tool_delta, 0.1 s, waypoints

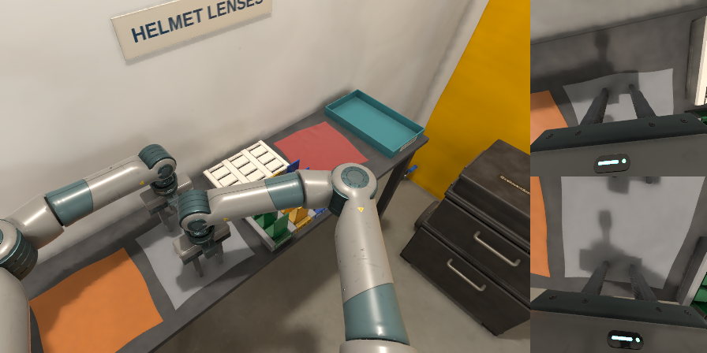R -142 815 382, -1 100 0, 79 1 61, 50. L -250 816 519, 0 100 0, 79 0 61, 50. Base. Camera 829, 1 76 65, 100 -1 0

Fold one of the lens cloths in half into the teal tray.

R501500504499500500501 L500500504500500500500 B500500500
